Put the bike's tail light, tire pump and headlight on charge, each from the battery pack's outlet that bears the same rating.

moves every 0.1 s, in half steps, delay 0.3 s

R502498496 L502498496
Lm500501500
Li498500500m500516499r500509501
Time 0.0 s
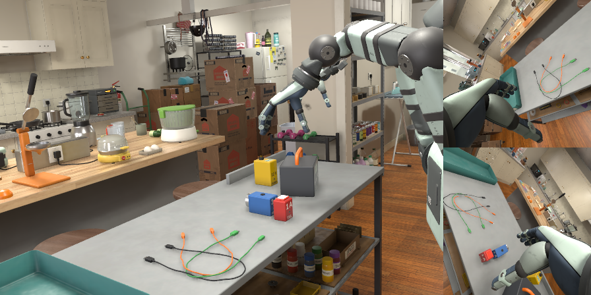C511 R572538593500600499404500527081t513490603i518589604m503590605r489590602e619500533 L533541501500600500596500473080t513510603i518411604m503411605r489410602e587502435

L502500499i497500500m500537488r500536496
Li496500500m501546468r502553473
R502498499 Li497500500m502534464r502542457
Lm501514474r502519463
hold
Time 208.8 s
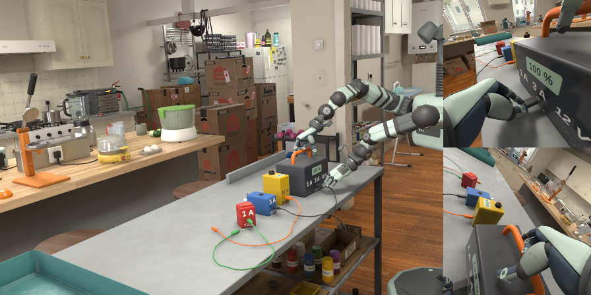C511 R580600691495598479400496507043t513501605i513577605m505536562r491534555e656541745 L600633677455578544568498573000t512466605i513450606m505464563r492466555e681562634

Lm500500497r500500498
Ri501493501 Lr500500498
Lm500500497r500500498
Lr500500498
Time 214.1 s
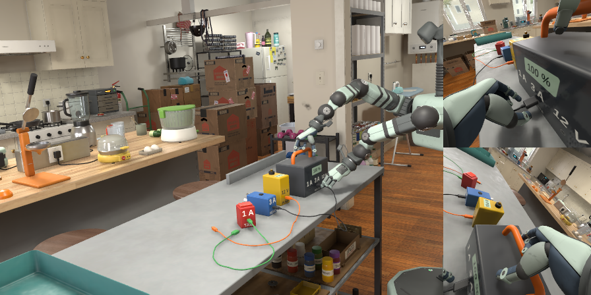C511 R580600691495598479400496507043t513501605i513578605m505536562r491534555e656541745 L598633679455578544568498573015t513480604i513441605m506463562r492466555e680563635

L492502503
hold
hold
hold
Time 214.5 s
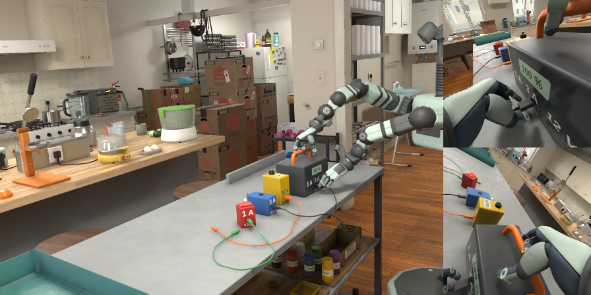C511 R580600691495598479400496507044t513501605i513578605m505536562r491534555e656541745 L597633680455578544568498573015t513480604i513441605m506463562r492466555e679563637

Ri502493500 Lt500497500i500504500
Lt500495500i500505500
Li500505500
Ri501494501 Lt500496500i501506500
Lt500496500i500501500
Ri501495501 Lt500496500
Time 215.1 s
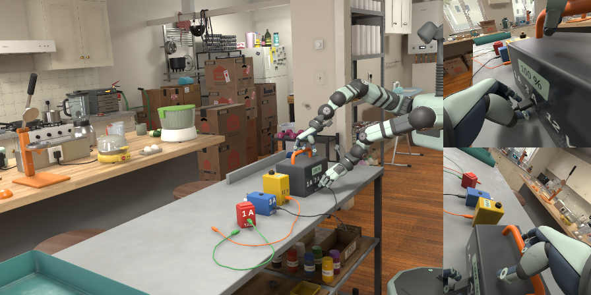C511 R580600691495598479400496507043t513501605i513577605m505536562r491534555e656541745 L597633680455578544568498573009t513476604i513445606m506463562r492466555e679563637

Lt500493498i501510497
Rm500503508 Lt502479491i505526489m500500498r500500498
Lt504467482i508536479m500500497
Lt505464479i509537476r500500498
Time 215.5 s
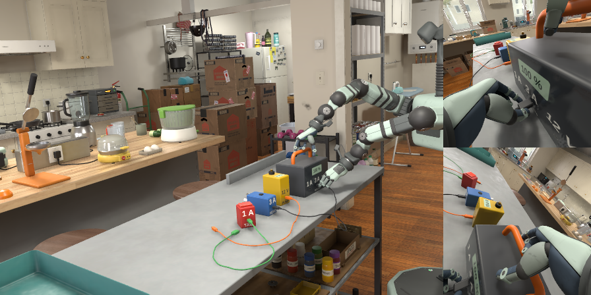C511 R580600691495598479400496507043t513501605i513577605m505536562r491534555e656541745 L597633680455578544568498573006t513473605i513446606m506463562r492466555e679563637

Lt505464479i509537476m500500497r500500498
Lr500500498
Li509538475m500500497r500500498
Lr500500498
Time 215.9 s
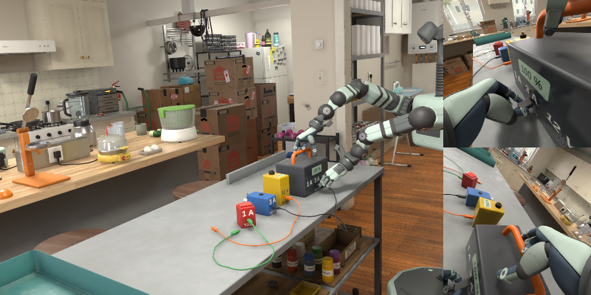C511 R580600691495598479400496507043t513501605i512577605m506536562r491534555e656541745 L597633680455578544568498574003t513471604i513449605m506463560r492466553e679563637

Rm499503509
L497502502m500500498r500500498
L496502505
L494502509503498498500
L494502512503496498500m500500498r500499498
L495502514
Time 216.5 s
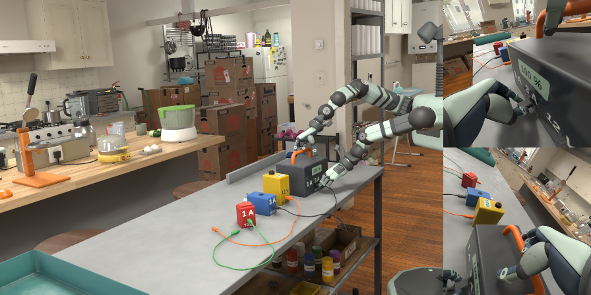C511 R580600691495598479400496507043t513501605i512577605m505536562r491534555e656541745 L597633680455578544568498574003t513471604i513448605m506463556r492466549e679563637

Rm500503508 L495502514502500499500
L494502512
Lr500499500
Rm499503507
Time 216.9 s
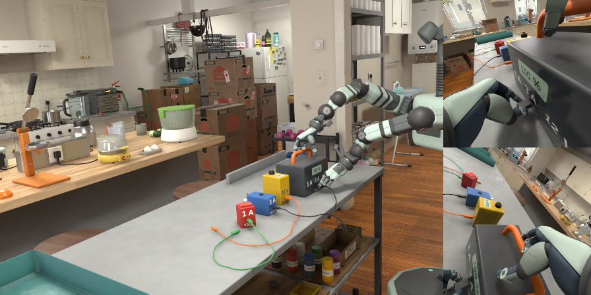C511 R580600691495598479400496507043t513501605i513578605m505536562r491534555e656541745 L597633680455578543566497575002t512470604i513448605m506463553r492465547e679564639

hold
L494502509
L497502507
L497502502
L499502498
L500502497
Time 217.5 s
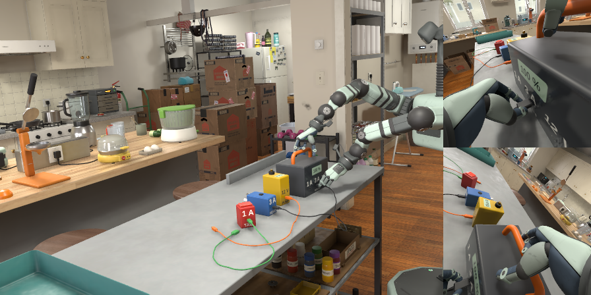C511 R580600691495598479400496507043t513501605i513578605m505536562r491534555e656541745 L597633680455578543566496575002t512470603i513448605m506463553r492464547e679564639

L500502497
Ri502495502
hold
Ri501494501
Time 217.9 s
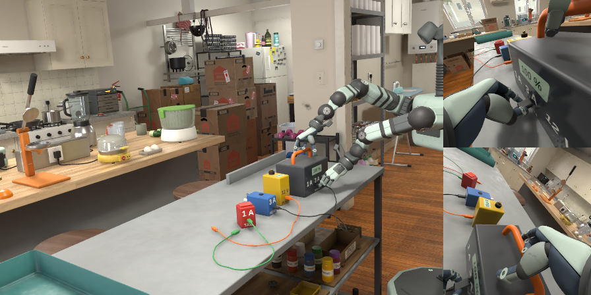C511 R580600691495598479400496507044t513501605i513579606m504536562r491534555e656541745 L597633680455578544566496575002t513471604i513448605m506463553r492464547e679563638

hold
Rm501503507
R506538498t500503500i500501500m501501502 Lt502481492i504522491
R506532498t500506500i500502500m500501501 Lt499500500i500501500
R504524499t500509500i500502500m500500501 Lt500501500i500499500
R506510501t500503500i500495500
R506492501t501514500i501480501m500500501r500500499 Lt500499499i500499499
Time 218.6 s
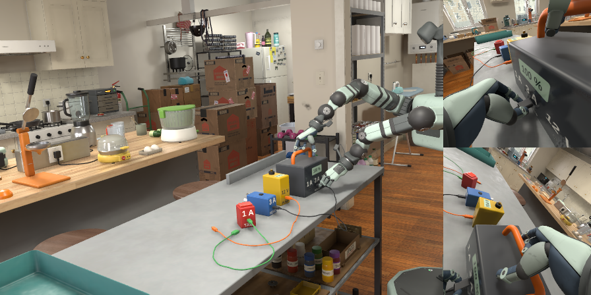C511 R580600691496598479400497507043t513503605i512580605m505537560r491534555e656541745 L597633680455578544566496575004t513472604i513448606m506463553r492464547e679563637

R506474501t502527496i503466497m500500498r500500497 L503496498t500500499i500499500
R507456503t503536490i504459491 L506488495t500503499i500495500
R515448504t502526491i504465491m500500497r500500498 L511480495t500507500i500492500m500501504r500501504
R527448513498496501500t498484503i501500499m500499503r500500503 L516470491t500511500i499490500m500500505r500502505
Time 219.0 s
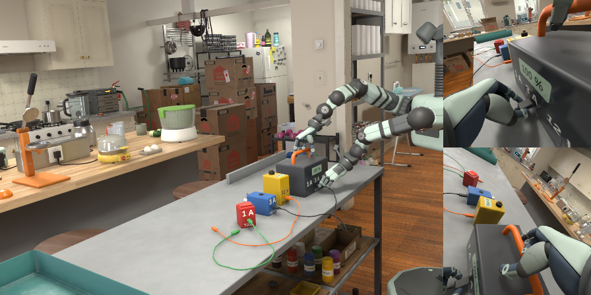C511 R579598692499598480400500506013t514526603i512566606m505537560r491534553e656540745 L596634680456578544566495575009t513476604i513446605m506463553r492464547e680563637

R534464530498492501500t497472506i500516502m500500504 L519464489i499494500m499500505r500502506
R531476557496490501500t498474505i499520503 L515464484t500504500i500497500m499500505r500501504
R536488573494488499500t499487501 L514468482500500500500r500500503
R543492583494486499500e507488619 L519472472498500501500m500500503
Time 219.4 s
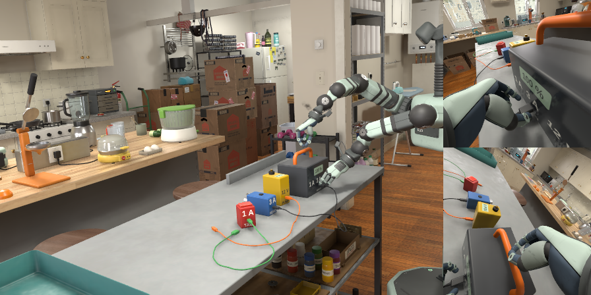C511 R584589695499598479400500503011t513524603i513558605m505536561r491534555e658533751 L599628677455578544566496575023t512486604i512436605m506463558r492466552e681559634

R551492584494486499500 L526478454t500499501
R553490583494486499500 L532486435498500504500
R551492581494486499500 L536494420499500506500
R550494582494486499500 L535500413498500504500e552510428
